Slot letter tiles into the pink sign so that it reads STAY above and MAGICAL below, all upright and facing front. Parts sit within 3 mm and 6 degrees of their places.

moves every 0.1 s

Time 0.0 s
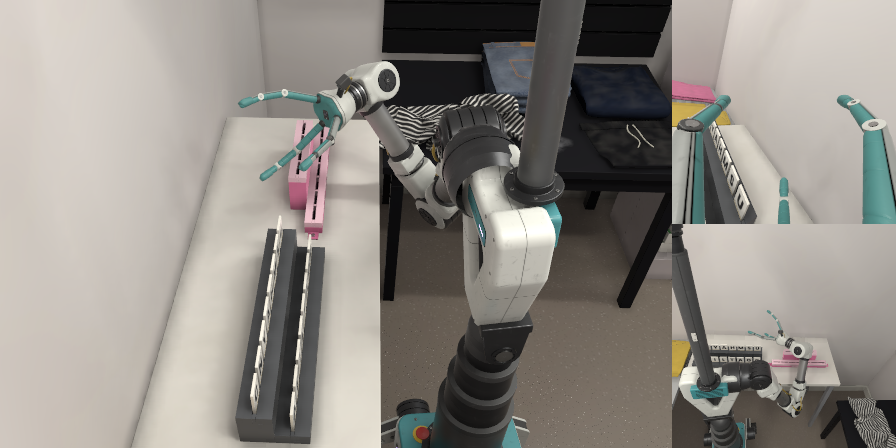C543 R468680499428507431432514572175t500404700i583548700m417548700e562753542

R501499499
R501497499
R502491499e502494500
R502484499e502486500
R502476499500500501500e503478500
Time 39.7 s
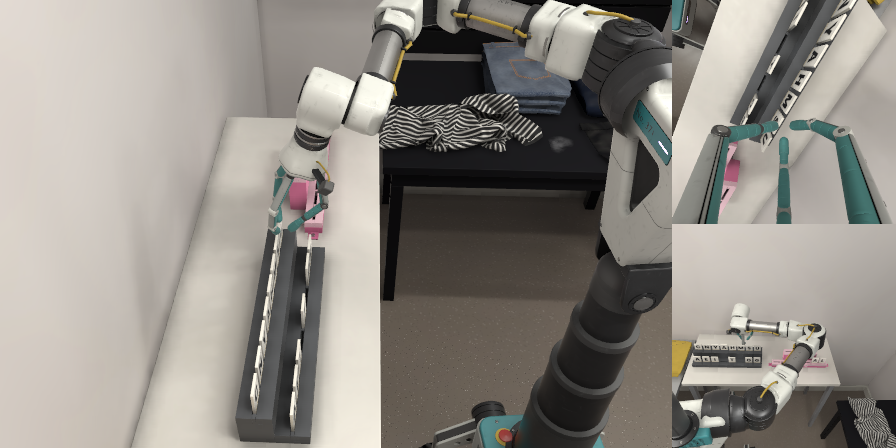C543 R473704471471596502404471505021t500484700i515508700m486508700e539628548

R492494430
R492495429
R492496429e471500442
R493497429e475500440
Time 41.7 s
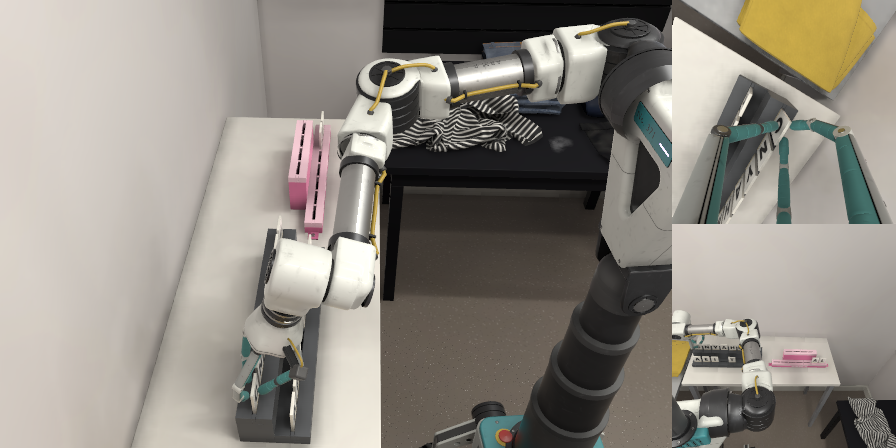C543 R464723398471596502404471505021t500484700i515508700m486508700e521640481

hold
Rt500503500i497498500m503498500
Rt500505500i495497500m505497500
Rt500505500i495497500m505497500
Rt500505500i495497500m505497500
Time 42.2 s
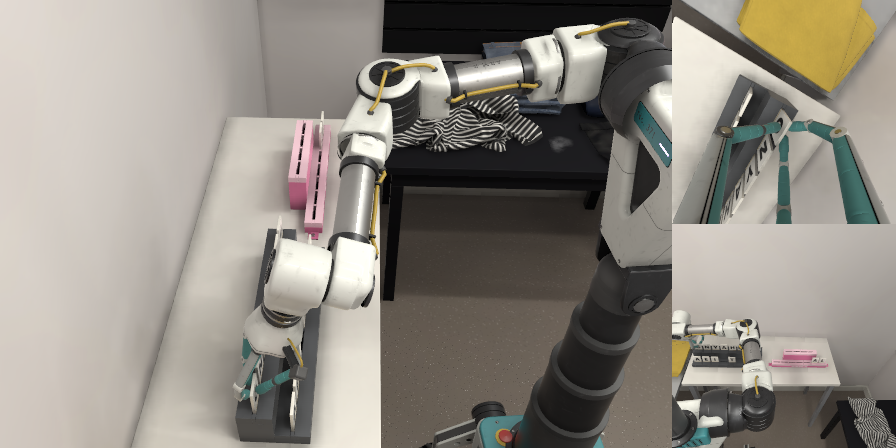C543 R464723398471596502404471505011t500488700i510506700m490506700e521640481

Rt500505500i495497500m505497500
Rt500500499i494497500m505497500
Rt500500499i494496499m506496499
Rt500509497i491494496m509494496
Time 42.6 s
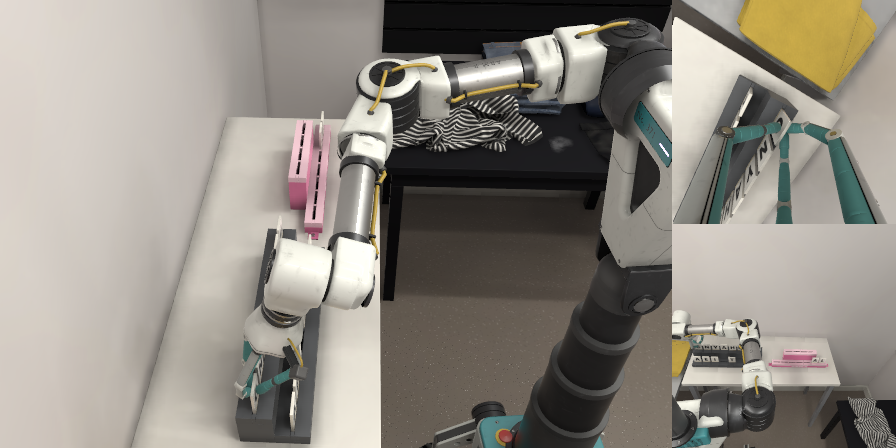C543 R464723398471596502404471505005t500488700i506504701m494504700e521640481

Rt500522492i478487487m522487487
Rt500533486i465479478m535479478
Rt500534484i462477475m538477475
R501495499
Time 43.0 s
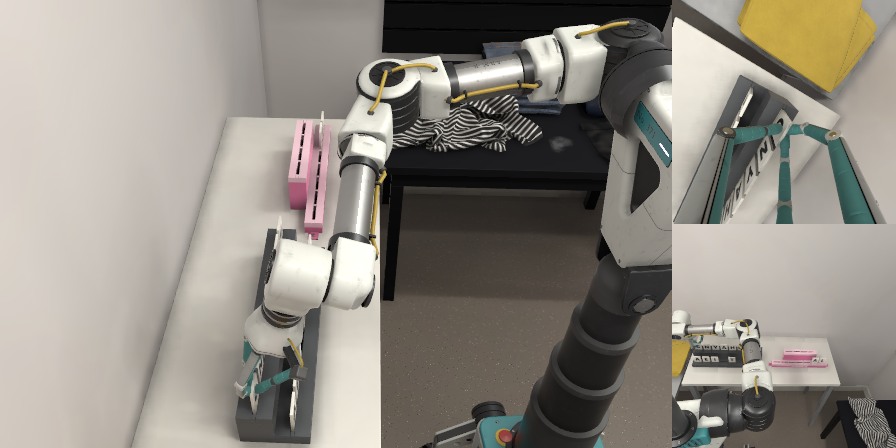C543 R464723398471596502404471505000t500492698i503504699m496504699e521640481

R501491499e499492499
R501486499e499490500
R502482500
R505477499
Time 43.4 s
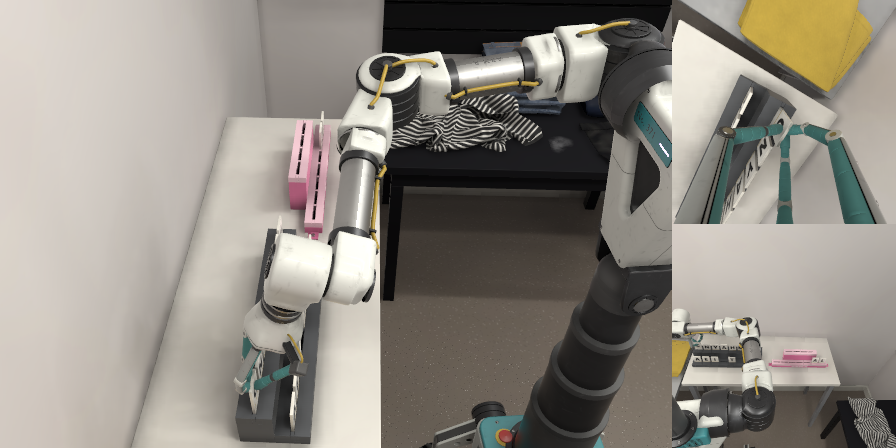C543 R464719398471596502404471505000t500492698i503504699m497504699e521637481

R511473500
R523470505
R533470515
R534476533e499485543
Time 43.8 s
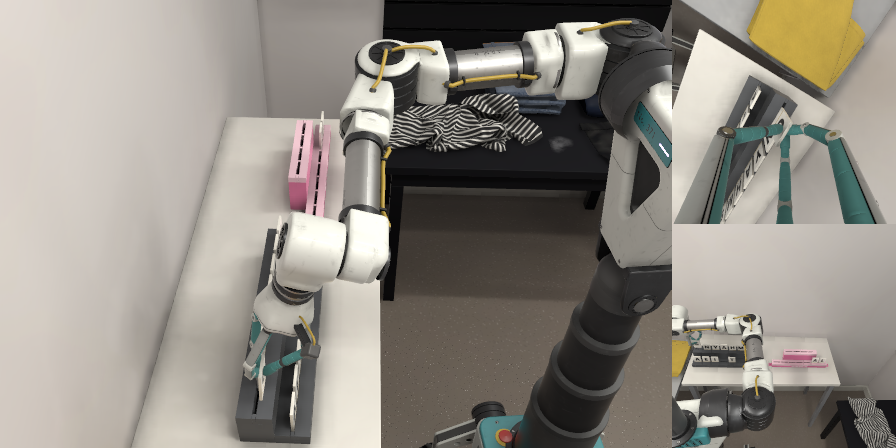C543 R470710400470596501405470505000t500492698i503504699m497504699e520633486

R527485551e502489557
R518493563e506492566
R513497568
R510499569
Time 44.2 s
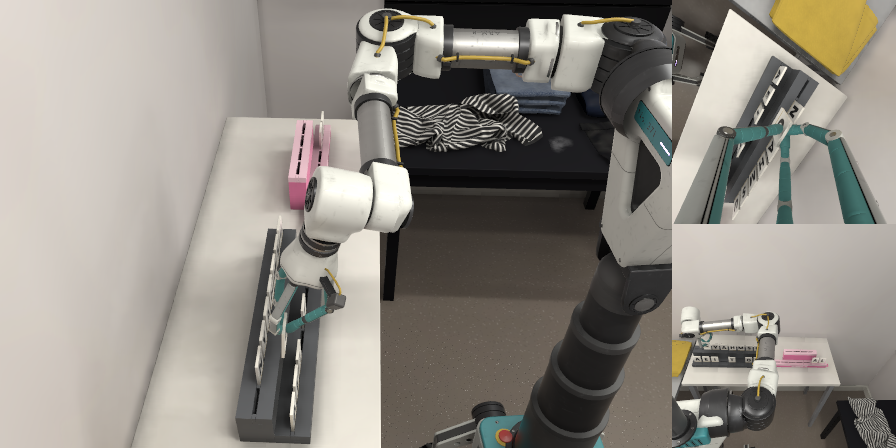C543 R477707419470595501405470505000t500492698i503504699m497504699e522629507

R508498568
R507498568e521499562
R506498568e525497562
R506498568e529497561
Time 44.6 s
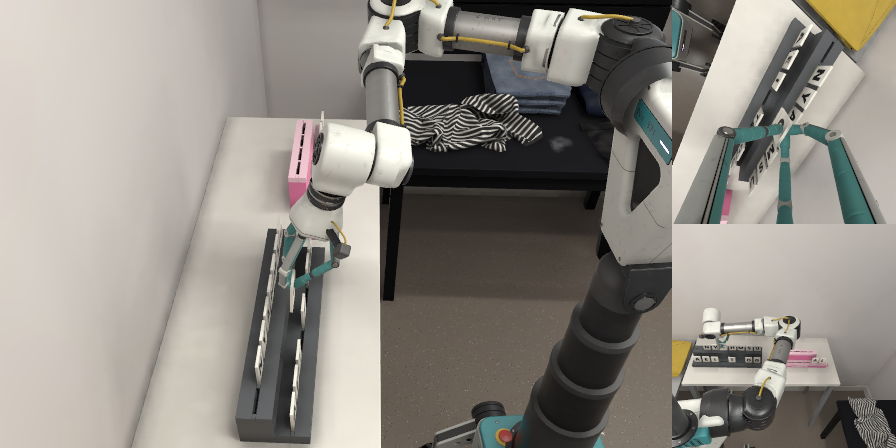C543 R479706443470595501405470505000t500492698i503504699m497504699e528629529

R506499568e533499559
R505497569e536499557
R505497569e539499554
R506499568e542500552
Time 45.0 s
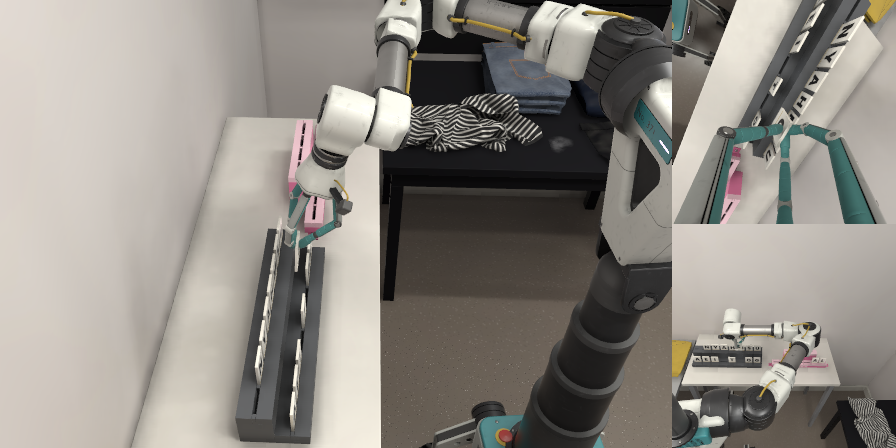C543 R481706467470596501405470505000t500492698i503504699m497504699e540629549

R505498568e544499549
R505498568e546500545
R505498568e549502542
R505497568e548501538
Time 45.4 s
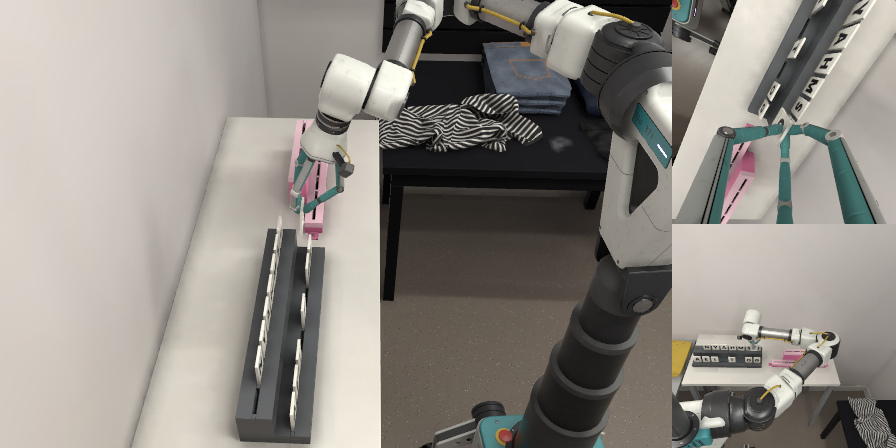C543 R482706490470596501405470505000t500492698i503504699m497504699e555629565

R506499569e550501535
R505499569e549500531
R505500569
R505500568
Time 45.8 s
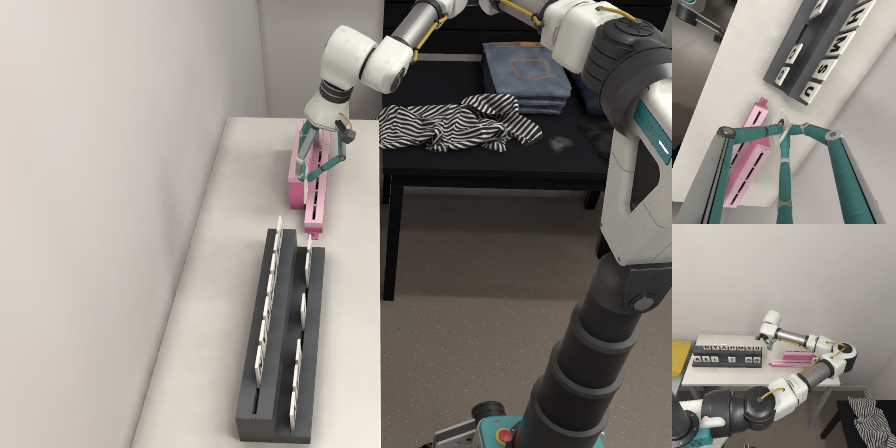C543 R483706511471596501405471505000t500492698i503504699m497504699e571629576

R506501568
R506502568
R506503568
R506506568
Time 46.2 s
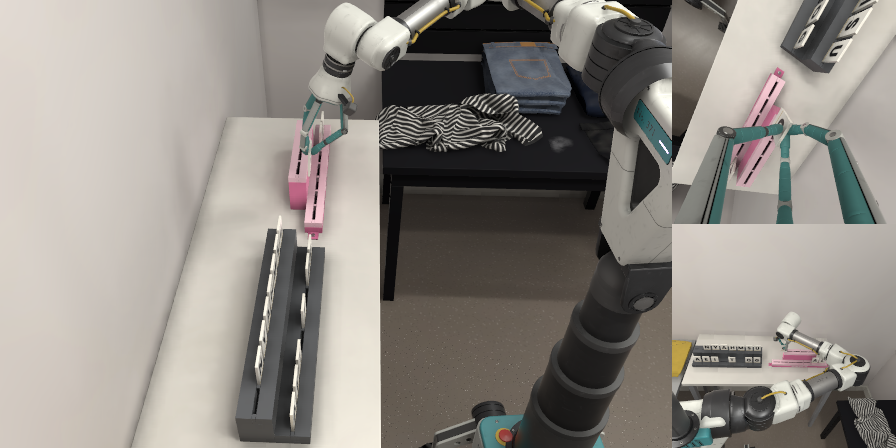C543 R485707537471596501404471505000t500492698i503504699m497504699e585630582

R507508568
R508512567
R509516565
R510522562
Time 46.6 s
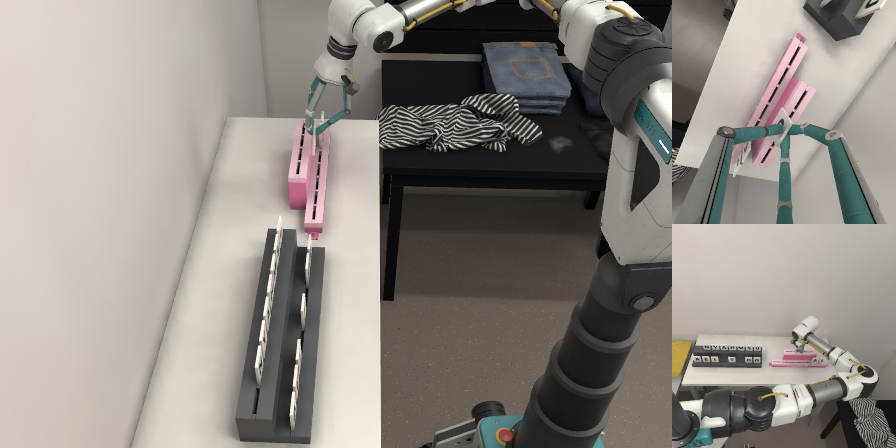C543 R487711561471596501404471505000t500492698i503504699m497504699e596631585

R509526556
R507531541
R505532526
R503528511
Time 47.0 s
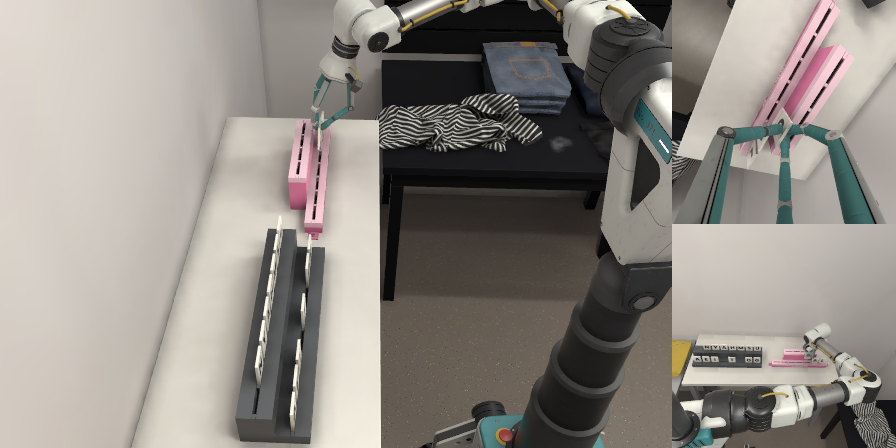C543 R489721577471596501404471505000t500492698i503504699m497504699e600632585

R502522503
R501514499
R502509499
R501504499
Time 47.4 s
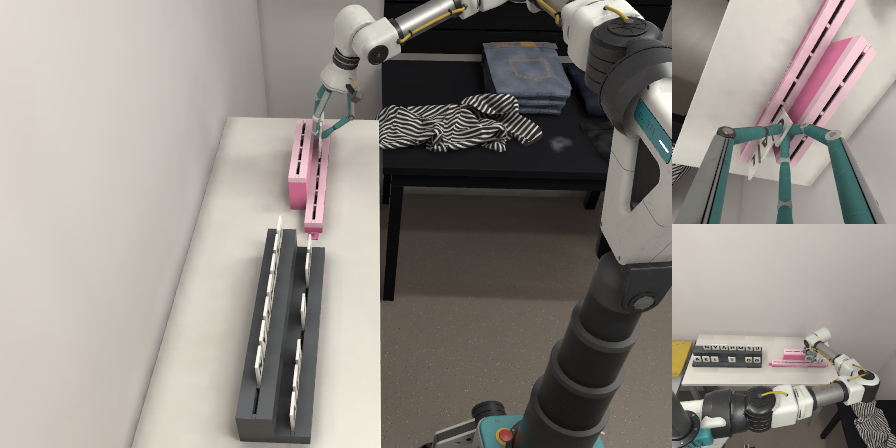C543 R489728578471596502404471505000t500492698i503504699m497504699e599633585

hold
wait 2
R501499498
R501500497499500500500
R501503497
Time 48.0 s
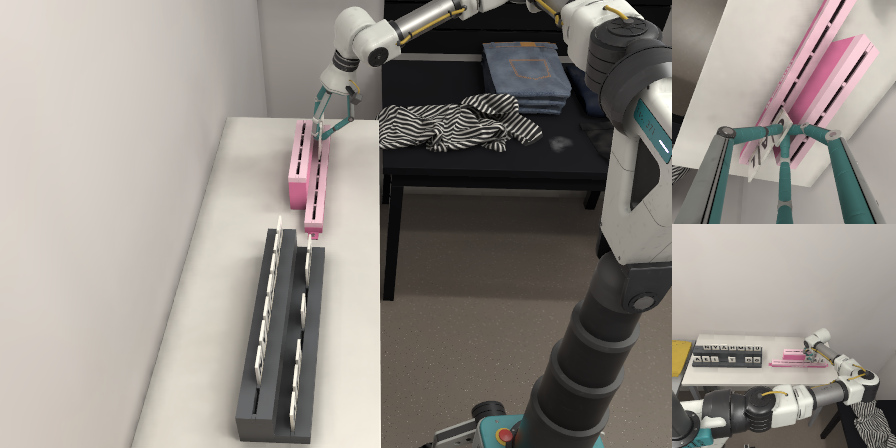C543 R489729578471596502404471505000t500492698i503504699m497504699e599633585

R502505498
R501507499
R500508499
R498508499
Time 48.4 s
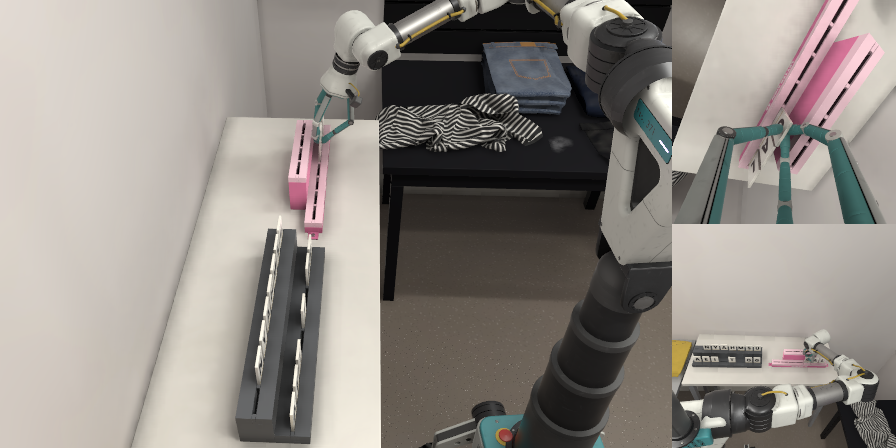C543 R489731578471596501404471505000t500492698i503504699m497504699e598633585

R498508498
hold
R500502499
hold
